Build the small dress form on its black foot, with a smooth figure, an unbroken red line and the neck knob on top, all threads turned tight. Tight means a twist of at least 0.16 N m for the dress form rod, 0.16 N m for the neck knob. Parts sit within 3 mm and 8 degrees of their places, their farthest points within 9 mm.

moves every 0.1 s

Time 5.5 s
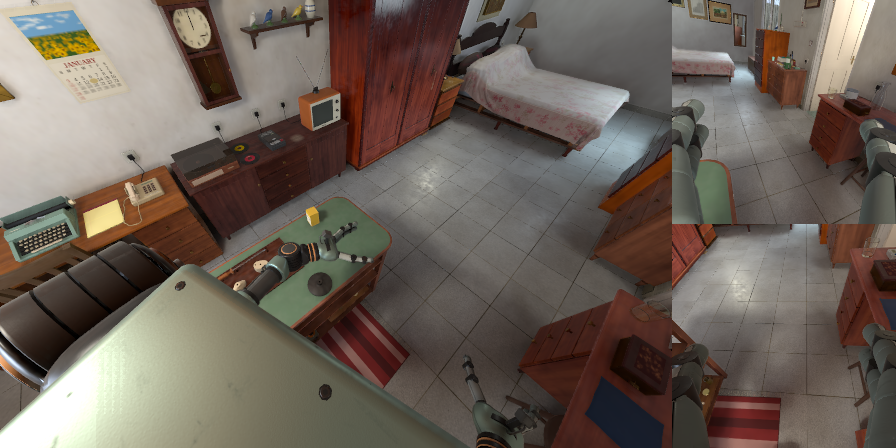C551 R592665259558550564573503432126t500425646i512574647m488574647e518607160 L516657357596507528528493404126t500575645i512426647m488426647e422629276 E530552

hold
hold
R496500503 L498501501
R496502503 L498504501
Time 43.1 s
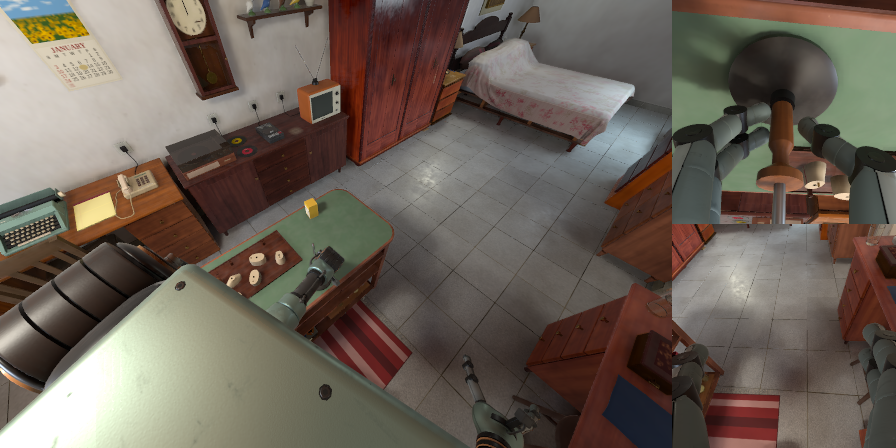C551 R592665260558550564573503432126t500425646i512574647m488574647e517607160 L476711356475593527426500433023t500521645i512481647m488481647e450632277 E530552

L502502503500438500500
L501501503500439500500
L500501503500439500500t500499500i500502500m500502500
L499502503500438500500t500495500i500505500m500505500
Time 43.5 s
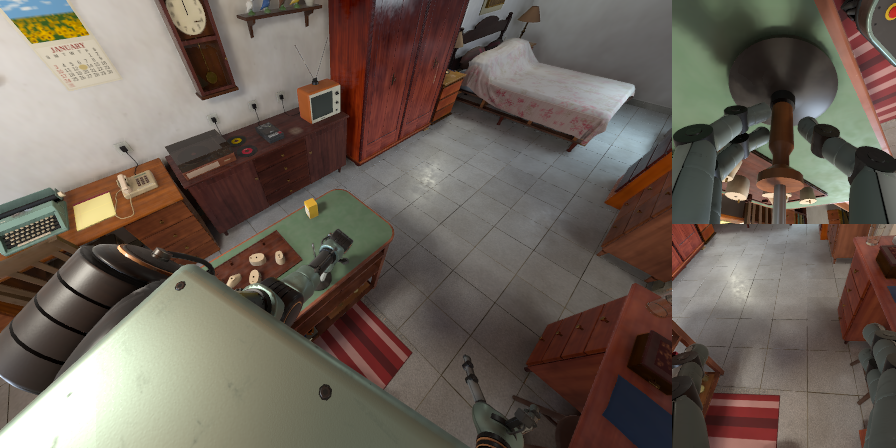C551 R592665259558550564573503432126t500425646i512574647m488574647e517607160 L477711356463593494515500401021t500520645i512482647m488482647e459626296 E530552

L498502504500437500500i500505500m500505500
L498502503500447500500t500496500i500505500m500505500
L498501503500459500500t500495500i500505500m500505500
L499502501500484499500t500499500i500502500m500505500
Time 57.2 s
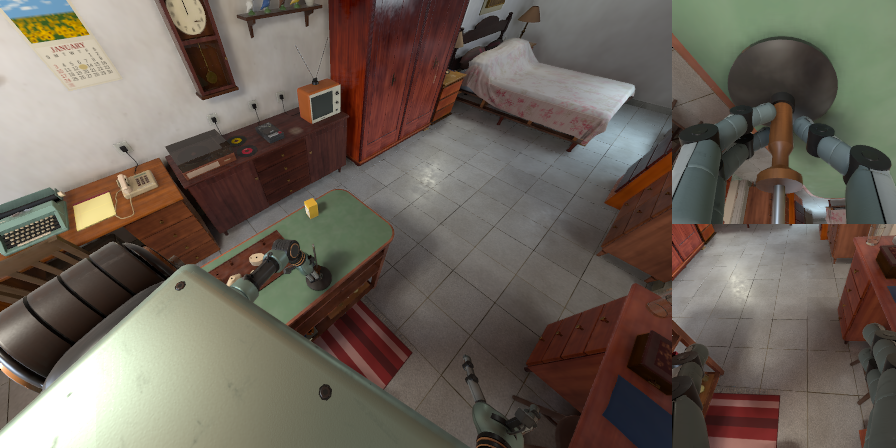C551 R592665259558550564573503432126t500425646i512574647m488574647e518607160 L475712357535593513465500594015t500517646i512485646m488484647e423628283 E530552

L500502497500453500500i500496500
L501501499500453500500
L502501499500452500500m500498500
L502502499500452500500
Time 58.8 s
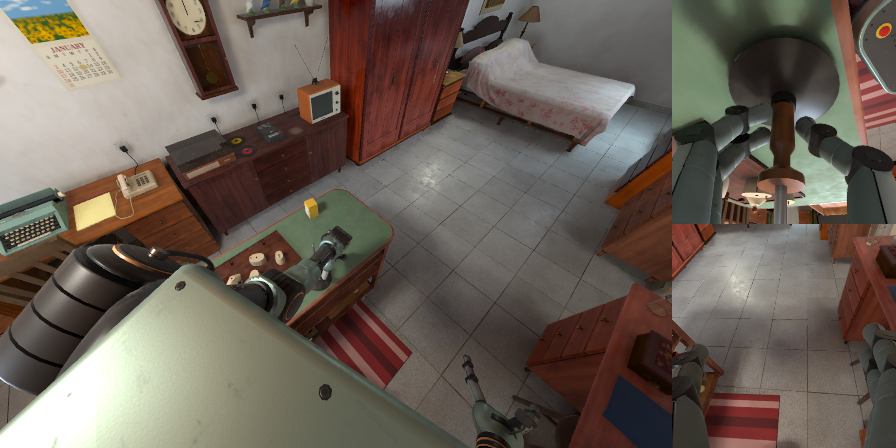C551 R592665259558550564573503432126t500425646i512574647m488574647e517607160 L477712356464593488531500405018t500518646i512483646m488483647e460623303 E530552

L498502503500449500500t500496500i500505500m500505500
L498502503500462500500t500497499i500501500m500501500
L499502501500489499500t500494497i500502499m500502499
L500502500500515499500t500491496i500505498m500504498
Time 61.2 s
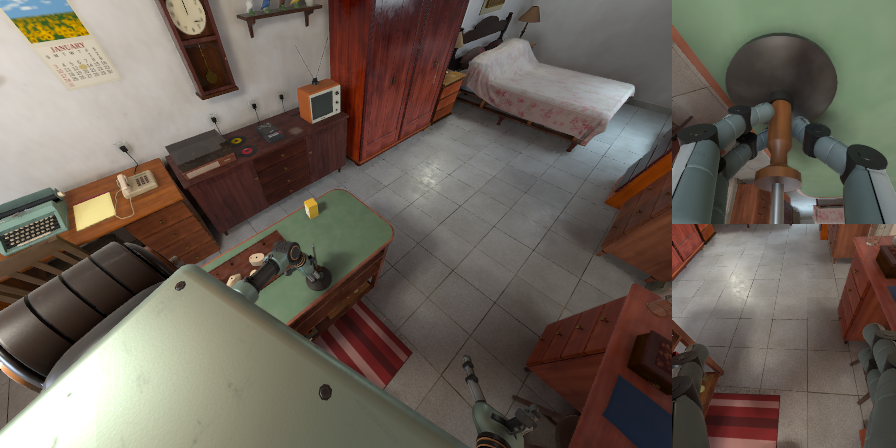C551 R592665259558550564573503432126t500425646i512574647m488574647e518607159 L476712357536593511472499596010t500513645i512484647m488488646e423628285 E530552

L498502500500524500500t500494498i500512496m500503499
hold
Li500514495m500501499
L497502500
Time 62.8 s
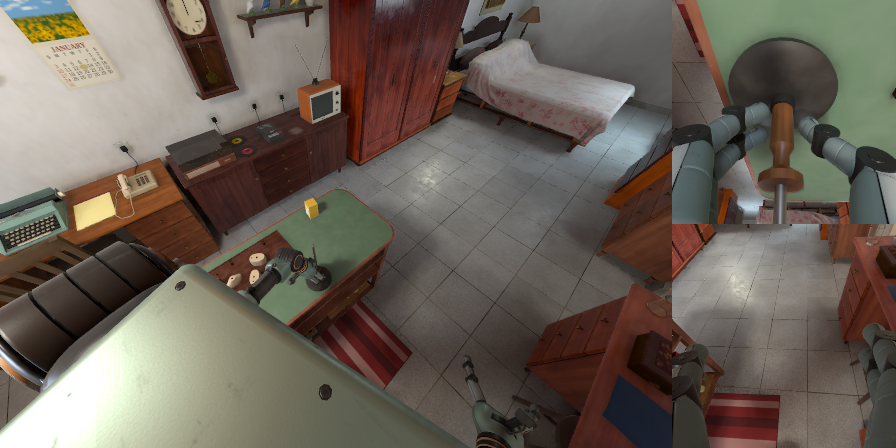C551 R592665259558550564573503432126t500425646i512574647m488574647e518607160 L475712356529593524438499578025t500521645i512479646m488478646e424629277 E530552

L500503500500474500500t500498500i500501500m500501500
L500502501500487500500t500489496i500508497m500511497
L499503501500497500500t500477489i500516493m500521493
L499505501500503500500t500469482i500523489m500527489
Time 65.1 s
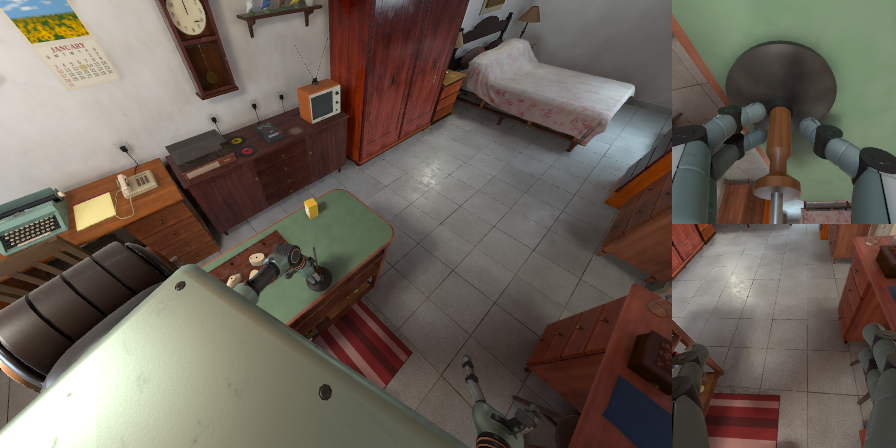C551 R592665259558550564573503432126t500425646i512574647m488574647e518607160 L475713356534593516459499591033t500524644i512474646m488475646e423628282 E530552

Lt500505501i500497500m500496501
hold
L499502500m500502500
L498501500t500505500i500496500m500498500
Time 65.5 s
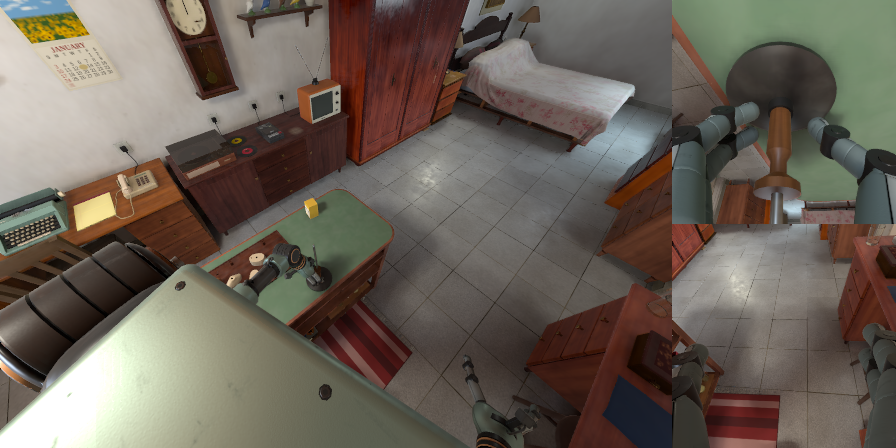C551 R592665259558550564573503432126t500425646i512574647m488574647e518607160 L475713356534593516459499591041t500529645i512471646m488470647e423628282 E530552

L493500498t500513500i500488500m500489500
L487498495t500521500i500480500m500480500
L478497494500497499500t500519500i500480500m500480500
L470496496500493499500m500487500
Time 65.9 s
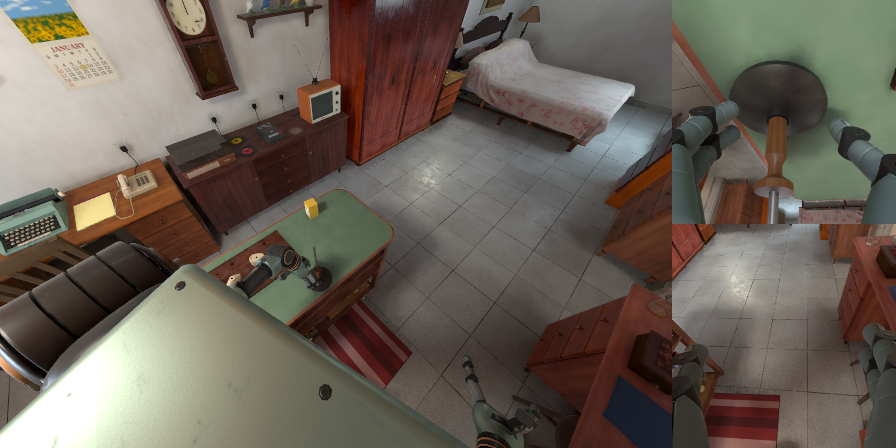C551 R592665259558550564573503432126t500425646i512574647m488574647e518607160 L469711354534593517457499590081t500550645i512452647m488452647e418627280 E530552

L462496501500487499500t500506500
L458496507500480499500i500498500
L455498513500474499500
L454499516500470498500
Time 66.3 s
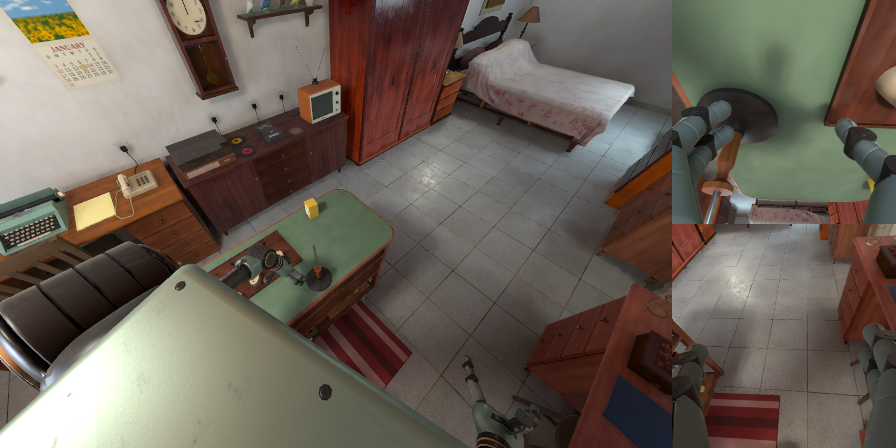C551 R592665259558550564573503432126t500425646i512574647m488574647e518607160 L454709357529592525435500576088t500553646i512448647m488449647e405622279 E530552

L452499518501469498500
L451499519501468498500
L451499519500468498500
L450499520500467498500
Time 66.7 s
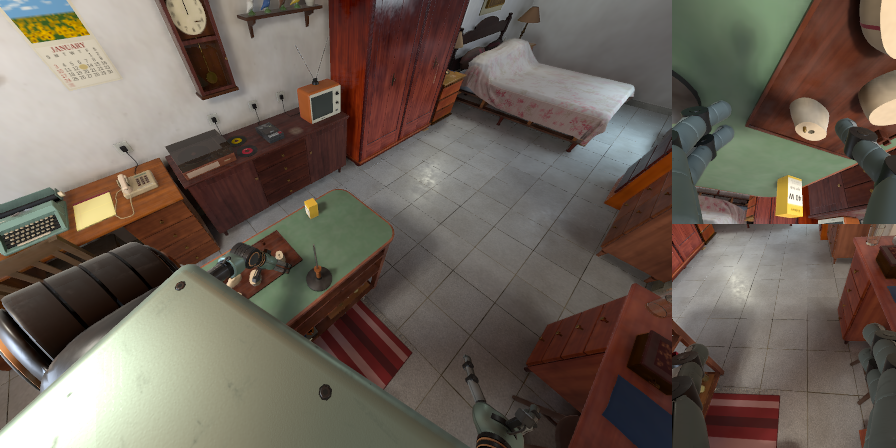C551 R592665259558550564573503432126t500425646i512574647m488574647e518607160 L434707364518591537409502541088t500553646i512448647m488448647e397616281 E530552

L451499519501468499500
L453499518501469499500
L458499517501472498500
L463500515501476498500
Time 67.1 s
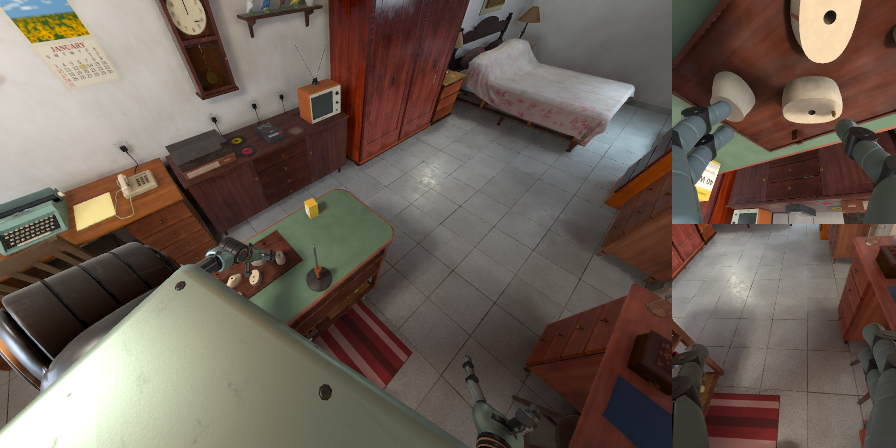C551 R592665259558550564573503432126t500425646i512574647m488574647e518607160 L413705372501590543400504493088t500553646i512448647m488448647e392612285 E530552

L474501510500483499500
L485502507500491500500
L494502504500496500500
hold
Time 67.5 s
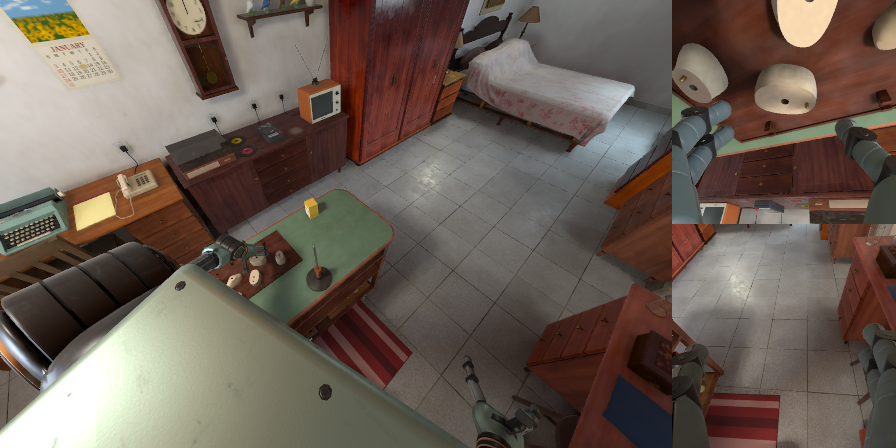C551 R592665259558550564573503432126t500425646i512574647m488574647e518607159 L408705374496590543402505481088t500553646i512448647m488448647e392611286 E530552

hold
hold
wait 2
L499505502
hold
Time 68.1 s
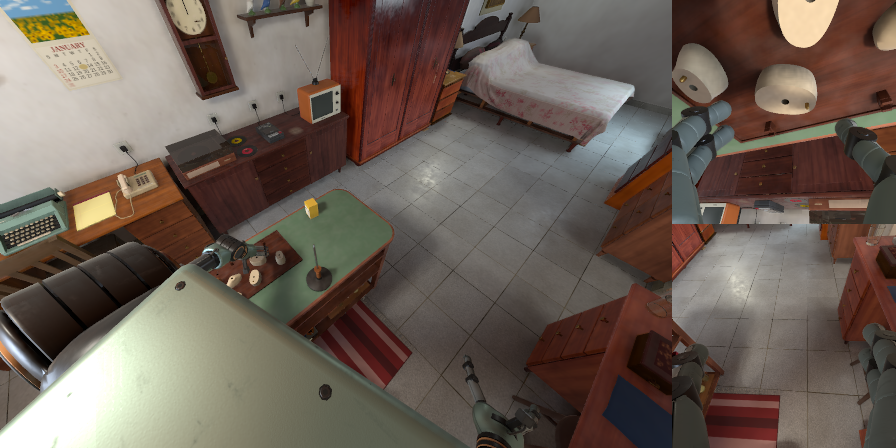C551 R592665259558550564573503432126t500425646i512574647m488574647e518607160 L408705374496590543402505481088t500553646i512448647m488448647e392611287 E530552

hold
hold
L498505502
L498509502
L498515503
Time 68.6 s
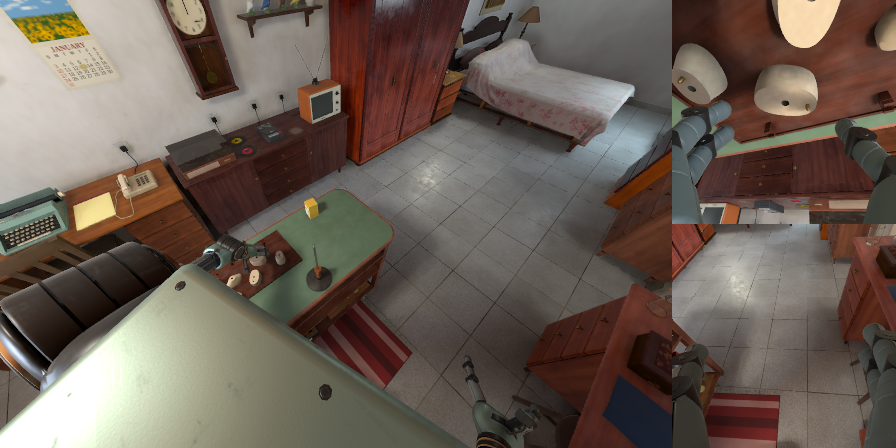C551 R592665259558550564573503432126t500425646i512574647m488574647e518607160 L408706375496590543402505481088t500553646i512448647m488448647e393612287 E530552

L498520504499501500500
L498524505
L498525505
L498523504
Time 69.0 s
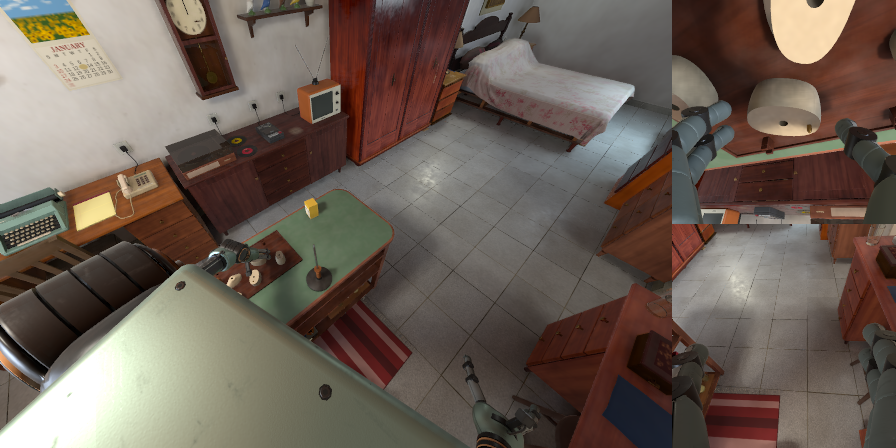C551 R592665259558550564573503432126t500425646i512574647m488574647e518607159 L407714376496591542402505481088t500553646i512448647m488448647e400616289 E530552

L498518504t500494500i500504500m500503500
L498513503t500493500i500505500m500504500
L498509502i500505500m500504500
Lt500498500i500505500m500504500
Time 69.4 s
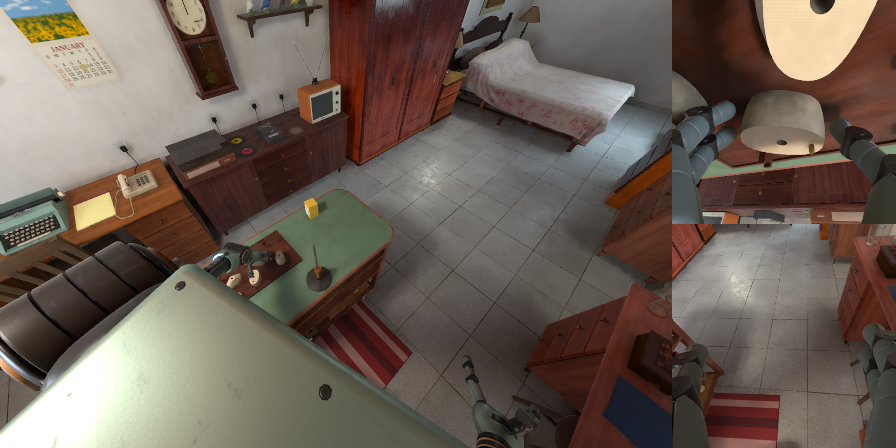C551 R592665259558550564573503432126t500425646i512574647m488574647e518607159 L407718376496591542402505481078t500547646i512452647m488452647e404618291 E530552

Li500505500m500504500
Lt500499500i500505500m500504500
Lt500498500i500505500m500505500
Lt500497500i500505500m500505500
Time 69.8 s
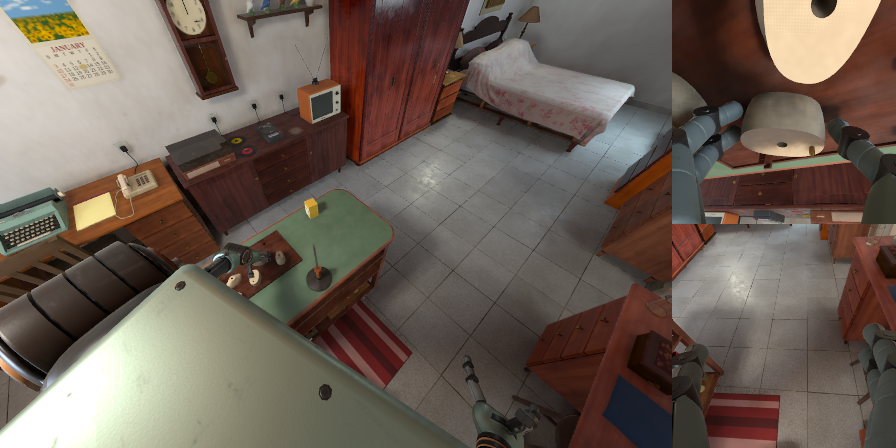C551 R592665259558550564573503432126t500425646i512574647m488574647e518607159 L407719376496591542402505481071t500546646i512458647m488457647e404618291 E530552

Lt500497500i500505500m500505500
Lt500495500i500505500m500505500
Lt500495500i500505500m500505500
Lt500499500i500501500m500505500
Lt500496500i500503500m500503500
Lt500487499i500509499m500509499
Lt500478496i500516497m500515497
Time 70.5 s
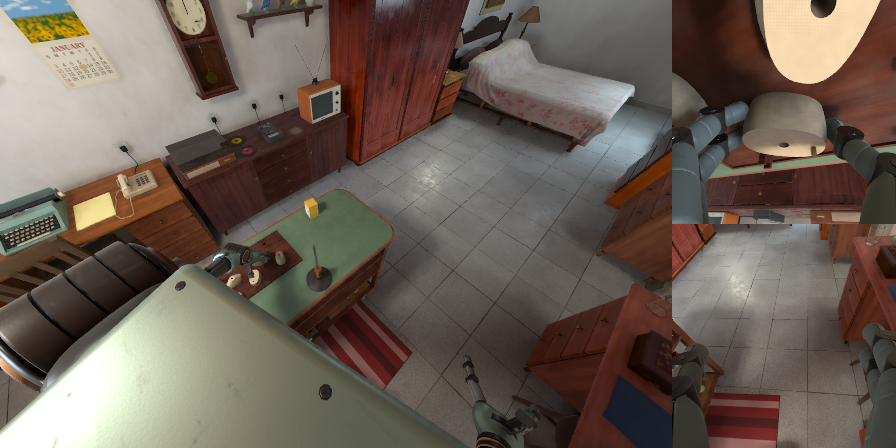C551 R592665259558550564573503432126t500425646i512574647m488574647e518607159 L407719376496591542402504481062t500541646i512463647m488462647e404618291 E530552

Lt500476495i500517497m500517497
Lt500476494i500519496m500519496
Lt500476495
Lt500477495
L498503502
hold
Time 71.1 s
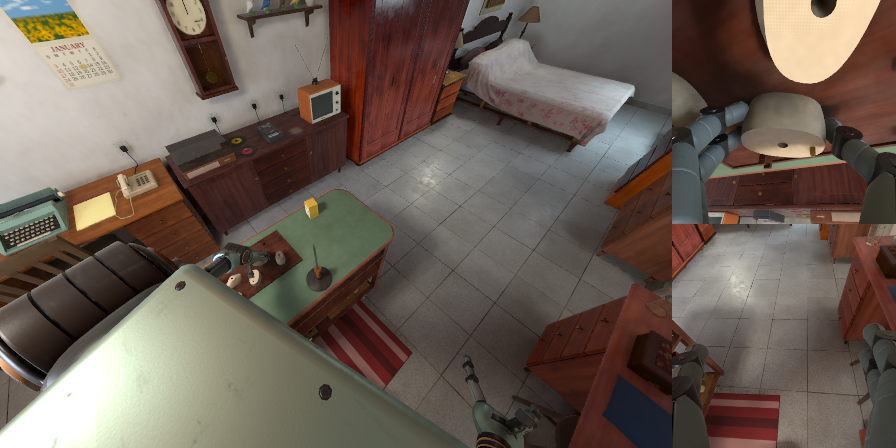C551 R592665259558550564573503432126t500425646i512574647m488574647e518607159 L407718376496591542402505481060t500540645i512463646m488462647e404618291 E530552

hold
hold
L498500502
L499496501
L500489501500502500500
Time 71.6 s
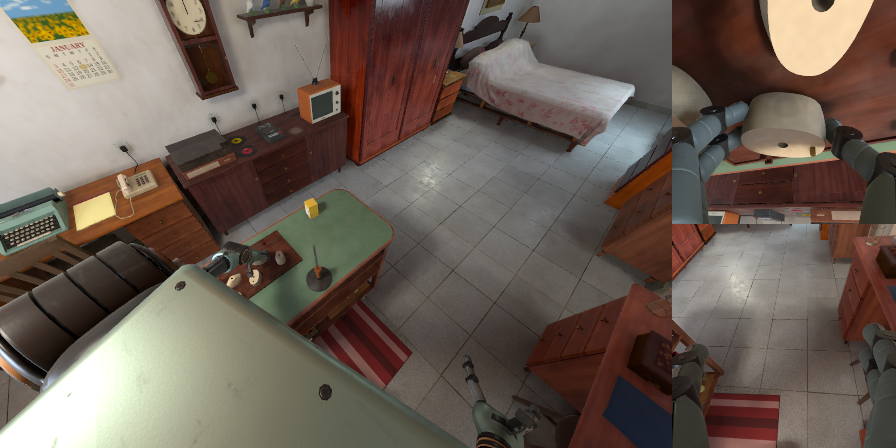C551 R592665259558550564573503432126t500425646i512574647m488574647e518607159 L407717376496591542402505481060t500540645i512463646m488462647e403618291 E530552

L503482500500504500500
L511474499499510500500
L519470497499516499500
L528465496499522499500
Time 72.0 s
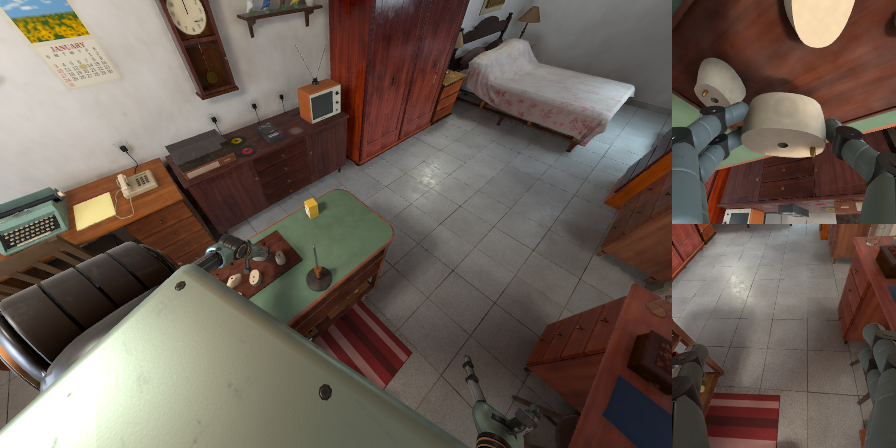C551 R592665259558550564573503432126t500425646i512574647m488574647e518607159 L414704375503591542400505498060t500540645i512463646m488462647e394612287 E530552

L534464494498526500500
L536463494498528500500
L537462494498529500500
L537462493498529499500
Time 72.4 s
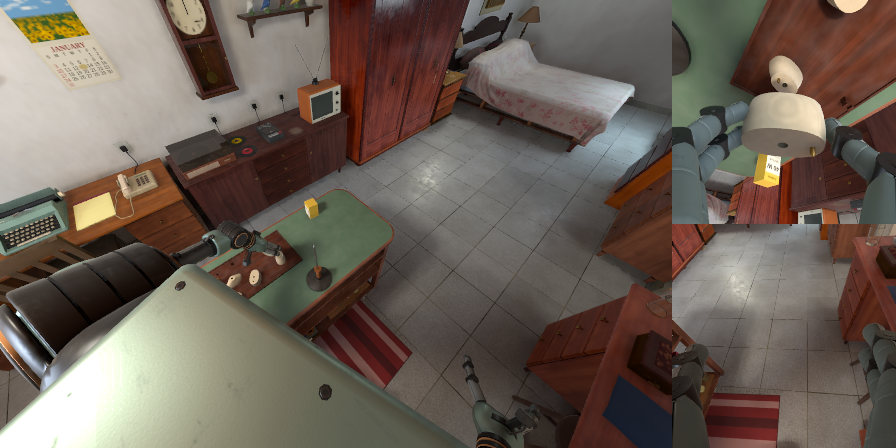C551 R592665259558550564573503432126t500425646i512574647m488574647e518607160 L430688372518592536407504536060t500540645i512463646m488462647e385603288 E530552

L537462493499529499500
L537461493499530499500
L536462493499529500500
L536462493499528500500
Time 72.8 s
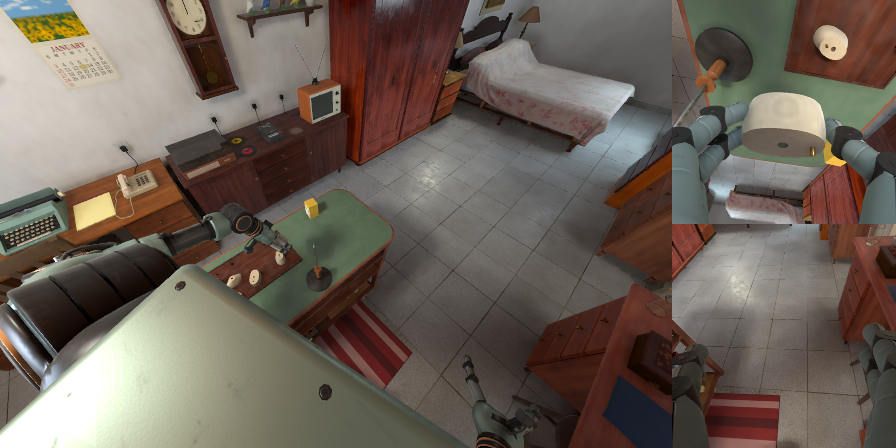C551 R592665259558550564573503432126t500425646i512574647m488574647e518607159 L446671368530592524429505571060t500540645i512463646m488463647e380594294 E530552

L537461492500529499500
L536462491500529499500
L535464489500529499500
L537467486500529498500
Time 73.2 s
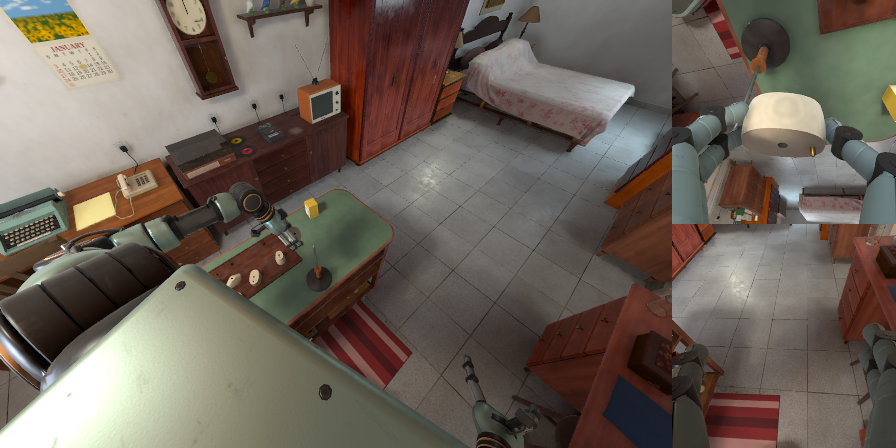C551 R592665259558550564573503432126t500425646i512574647m488574647e518607159 L460657364537592512459505591060t500540645i512463646m488463647e382592301 E530552

L537472483500529498500
L532482483501525498500
L525492486501519498500
L515500490500512499500
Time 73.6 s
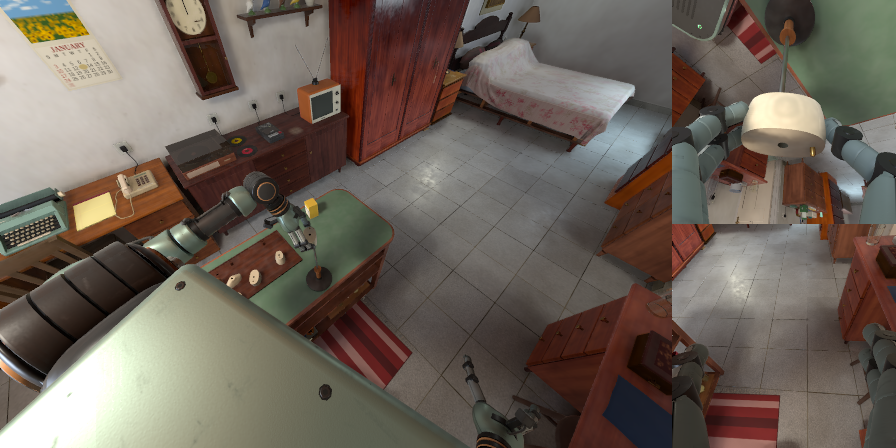C551 R592665259558550564573503432126t500425646i512574647m488574647e518607159 L475648356542591498495504600060t500540645i512463646m488463647e391604302 E530552

L506505495500506499500
hold
L498504499
hold
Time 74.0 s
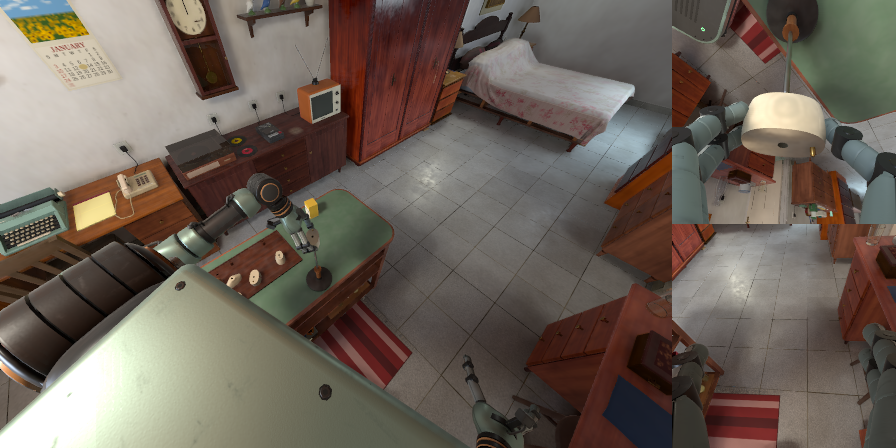C551 R592665259558550564573503432126t500425646i512574647m488574647e518607159 L476649356542591497498504600060t500540645i512463646m488463647e395607301 E530552

hold
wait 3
L496501499
hold
hold
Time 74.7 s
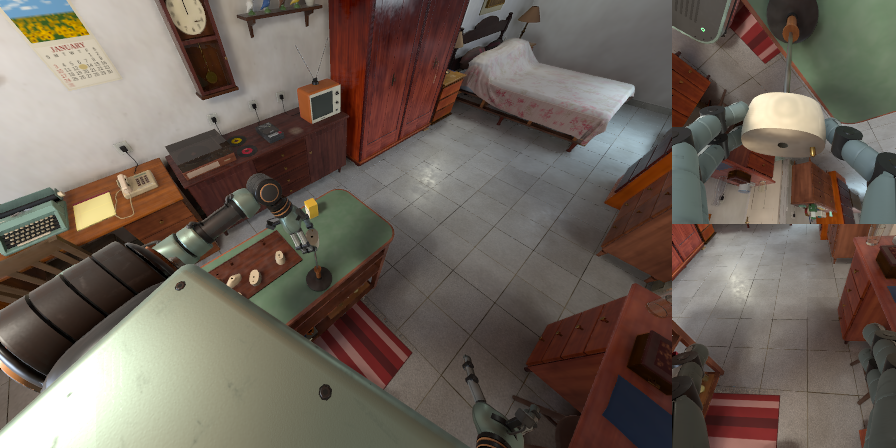C551 R592665259558550564573503432126t500425646i512574647m488574647e518607159 L476650356542591497498504600060t500540645i512463646m488463647e394607301 E530552

hold
L498502499
L498503499499500501500
L498505499
L498506499
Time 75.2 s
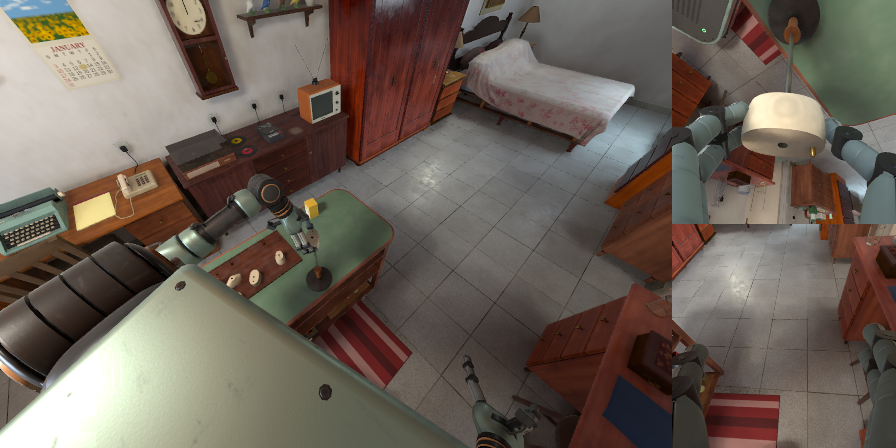C551 R592665259558550564573503432126t500425646i512574647m488574647e518607159 L476650356541591497498505600060t500540645i512463646m488463647e395608301 E530552

L497508499
L498509499500500501500
L498508499
L498506500500500500500
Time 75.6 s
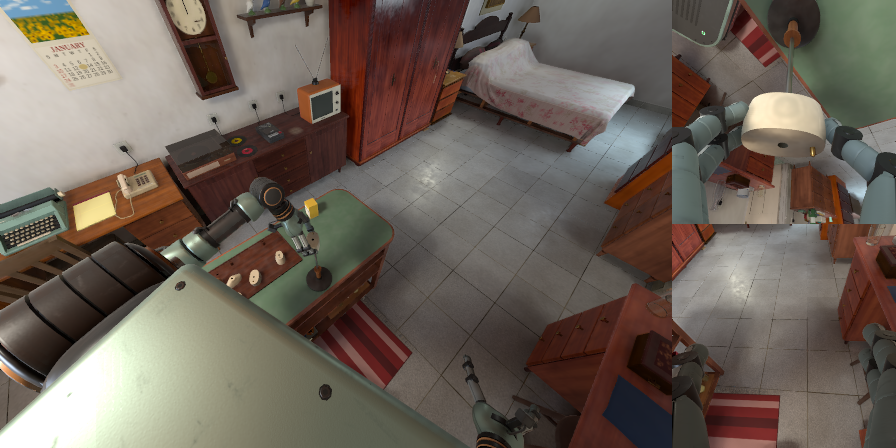C551 R592665259558550564573503432126t500425646i512574647m488574647e518607159 L476653355540591497498505600060t500540645i512463646m488463647e397610299 E530552

hold
hold
hold
L498504499
L498507499
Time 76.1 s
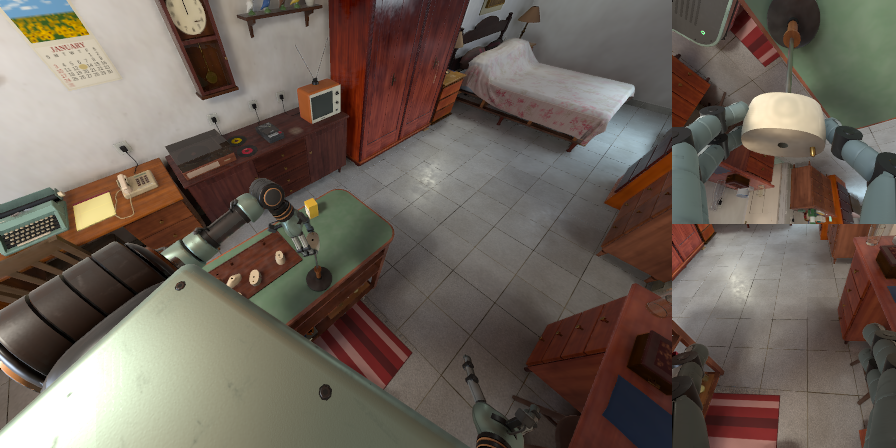C551 R592665259558550564573503432126t500425646i512574647m488574647e518607159 L476654355541591497498505600060t500540645i512463646m488463647e397610299 E530552

L498515499
L498523500
L498533500
L498539500
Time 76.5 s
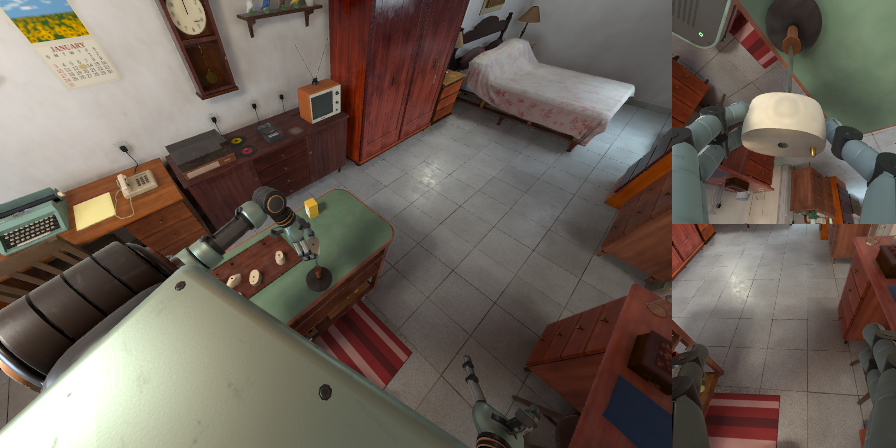C551 R592665259558550564573503432126t500425646i512574647m488574647e518607159 L476662355541591497498505600060t500540645i512464646m488463647e401615296 E530552

L498543499
L498544499
L498545500
L498543500
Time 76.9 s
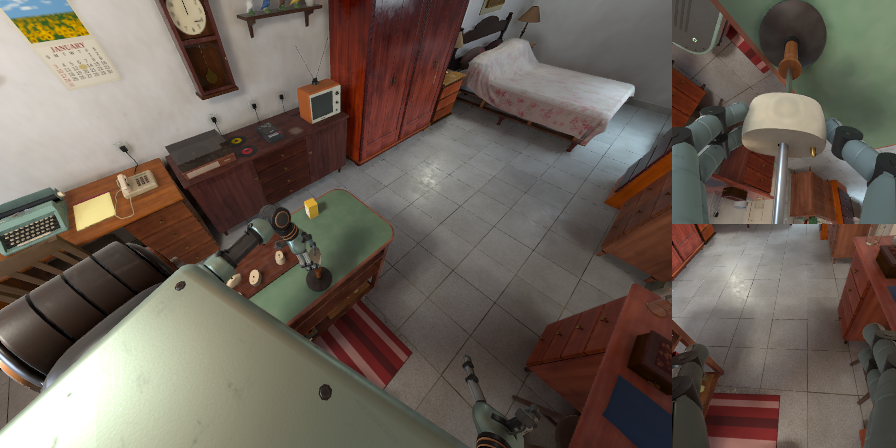C551 R592665259558550564573503432126t500425646i512574647m488574647e518607159 L475680355541591497498505600060t500540645i512464646m488463647e408621291 E530552

L499537500
L499531499
L498524499
L498517500
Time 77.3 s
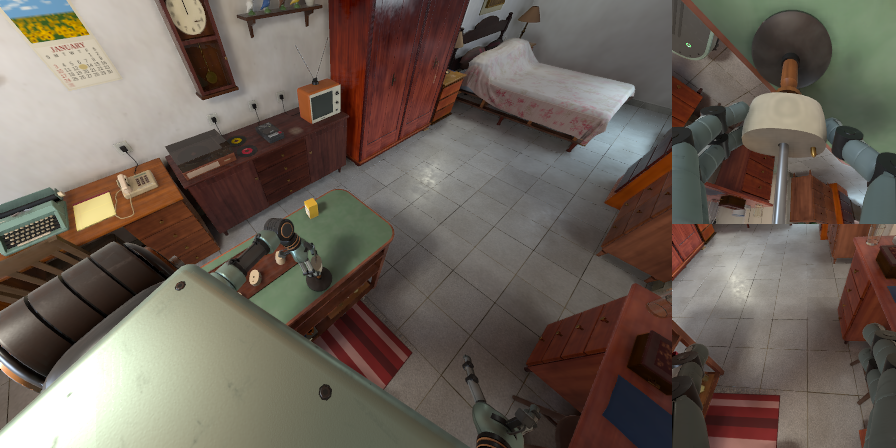C551 R592665259558550564573503432126t500425646i512574647m488574647e518607159 L476692355541591497498505600060t500541645i512464646m488463647e414624289 E530552

L499511500
L499508500
L499505500
hold
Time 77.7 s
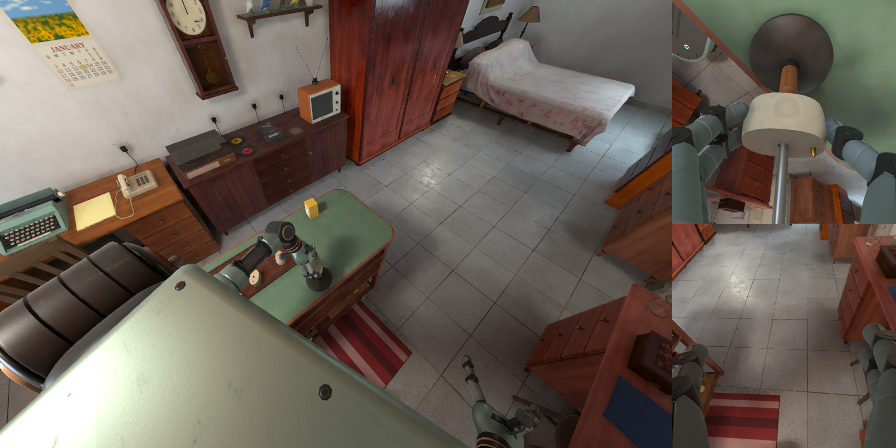C551 R592665259558550564573503432126t500425646i512574647m488574647e518607160 L476695355541591497498504600060t500541645i512464646m488463647e416625289 E530552

hold
Lt500488499i500509499m500509499
Lt500499500i500500501m500501500
L498502499t500501500i500499500m500499500
Lt500502500i500497500m500497500
L498501500t500503500i500496500m500496500
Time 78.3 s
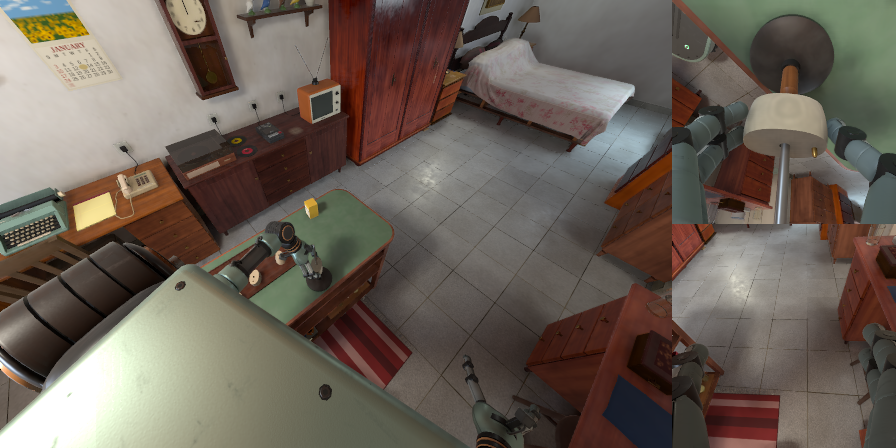C551 R592665259558550564573503432126t500425646i512574647m488574647e518607160 L475695355541591497498505600066t500544645i512462647m488461647e416625289 E530552

L497500500t500499500i500501500m500501500
L495496500500499500500t500490499i500508499m500508499
L492492500500498500500t500480498i500515498m500515498
L484489498500493500500t500475496i500518497m500518497
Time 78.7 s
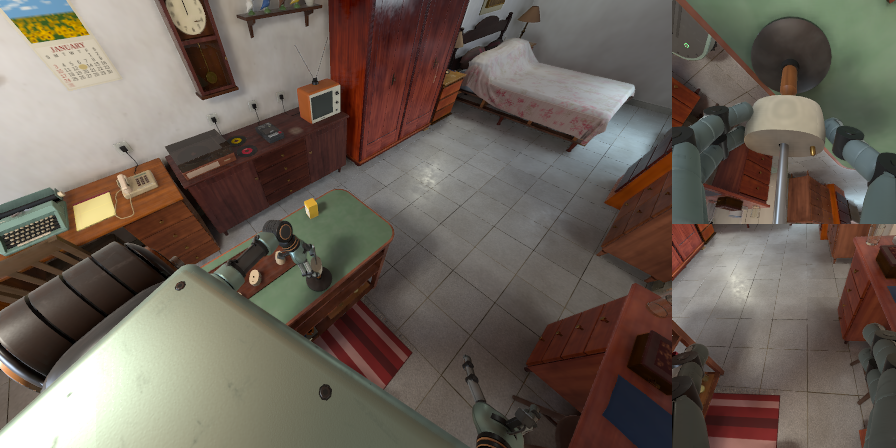C551 R592665259558550564573503432126t500425646i512574647m488574647e518607159 L474693355541591498495504600059t500541645i512467646m488462647e413624289 E530552

L475490496500487501500t500479496i500513498
L467494495500480502500t500482497i500512498m500516498
L463499497500474502500t500487498i500508499m500513499
L463505501500469502500t500491499i500506499m500511499
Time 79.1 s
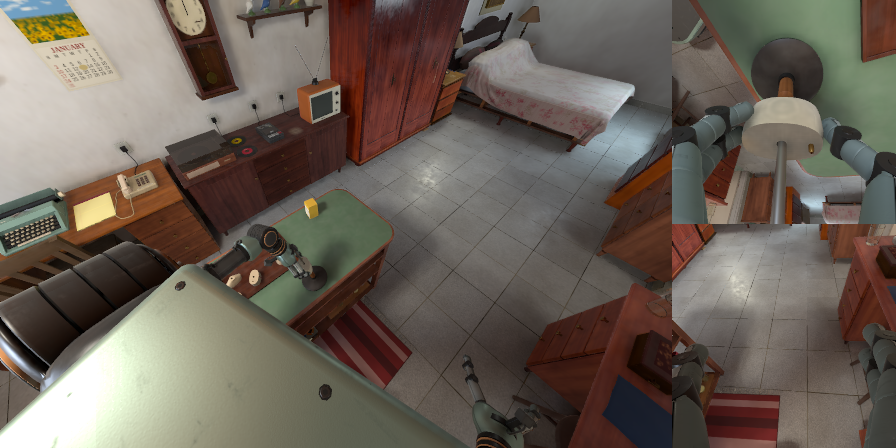C551 R592665260558550564573503432126t500425646i512574647m488574647e518607160 L462690354538592509466505594058t500539646i512467647m488460647e400618285 E530552

L466508507501468502500t500494499i500504499m500509499
L469511513501467503500t500497499i500503499m500509499
L476512516501468502500t500504500i500493500m500501500
L480512517501467501500m500496501
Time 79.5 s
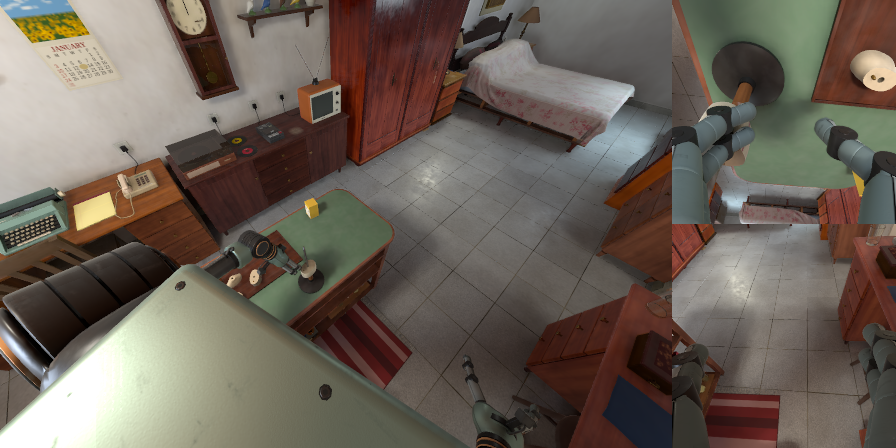C551 R592665259558550564573503432126t500425646i512574647m488574647e518607160 L452693358528593524431502573050t500535645i512469646m488467646e395614281 E530552

L485510514501473501500t500503501i500494501m500496501
L492506507501486501500
hold
hold
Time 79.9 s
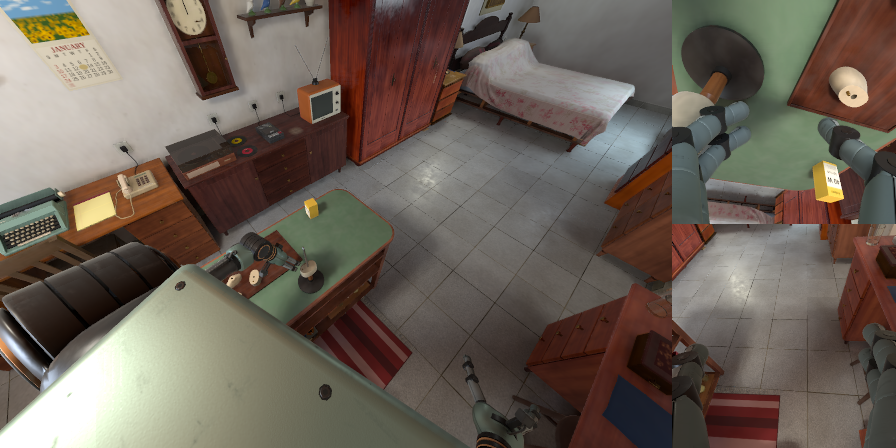C551 R592665259558550564573503432126t500425646i512574647m488574647e518607160 L447695361521593531416501554058t500538646i512463647m488463647e396615280 E530552

hold
L497502503500498500500
L496503504500495500500
L494505506501491500500
L493507508501487500500
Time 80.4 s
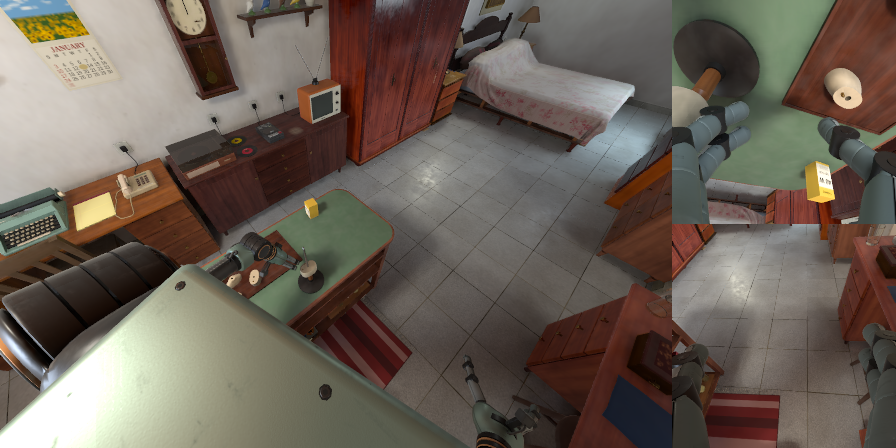C551 R592665259558550564573503432126t500425646i512574647m488574647e518607160 L447696362519593532413500549058t500538646i512463647m488463647e396616280 E530552

L491508510501483500500
L490509512500481500500
L489509512501480500500
L489509513501480500500
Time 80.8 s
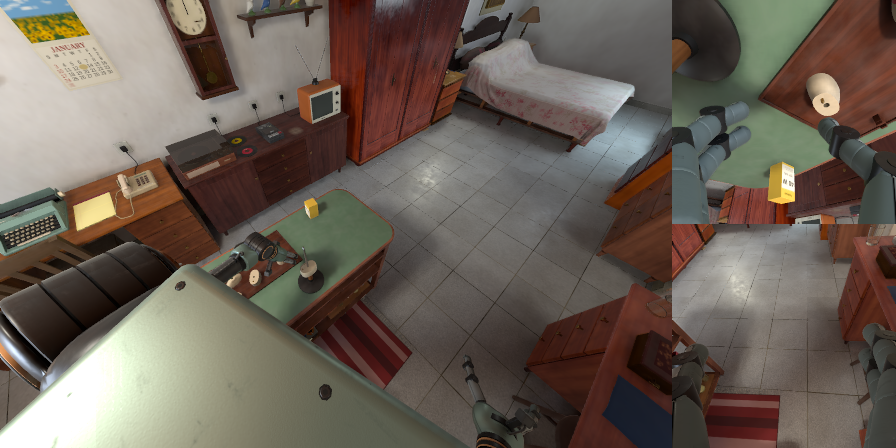C551 R592665259558550564573503432126t500425646i512574647m488574647e518607160 L443698367510592537404500527058t500538646i512463647m488463647e400618281 E530552

L489509512501480500500
L489509513501480500500
L489509513501479500500
L490509512501480500500
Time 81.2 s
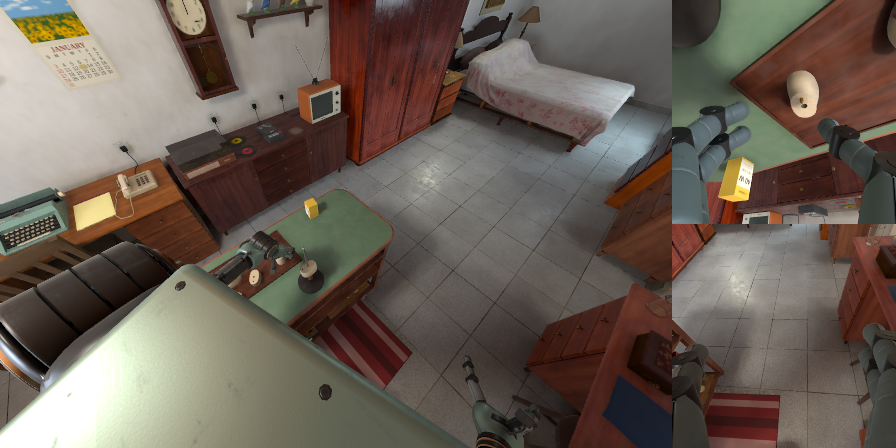C551 R592665259558550564573503432126t500425646i512574647m488574647e518607160 L438701372498592540400500494058t500538646i512463647m488463647e405621283 E530552

L489508512501480500500
L490508512501481500500
L491508510501483501500
L493507509501486501500
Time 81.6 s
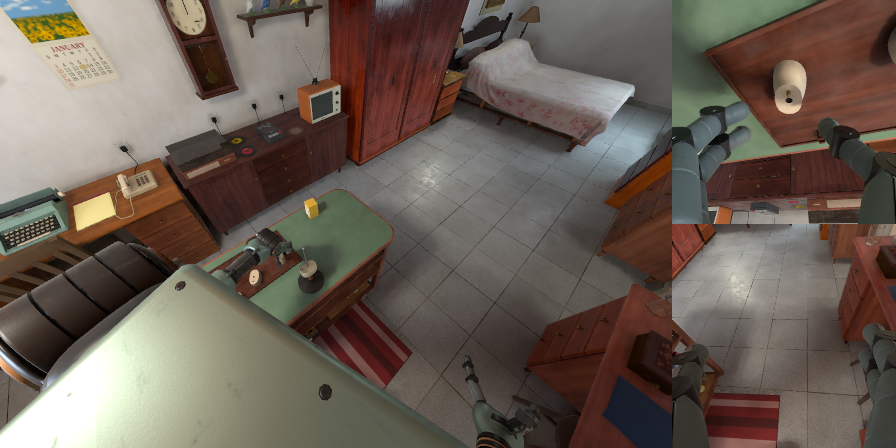C551 R592665259558550564573503432126t500425646i512574647m488574647e518607160 L434703376488591540405500470058t500538646i512463647m488463647e411623287 E530552

L495505506501490500500
L497504503
L498503501500498500500
hold
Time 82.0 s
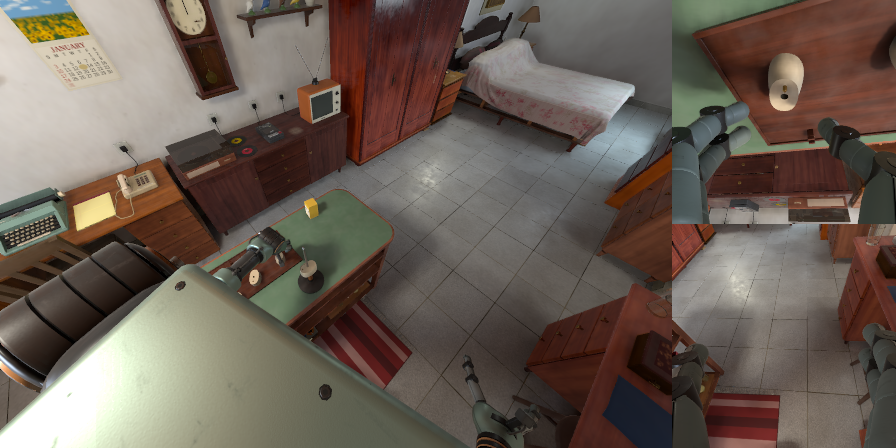C551 R592665259558550564573503432126t500425646i512574647m488574647e518607160 L432705378482591539409500458058t500538646i512463647m488463647e413624289 E530552

L499502501500500500500
hold
hold
L499505501
L499508501
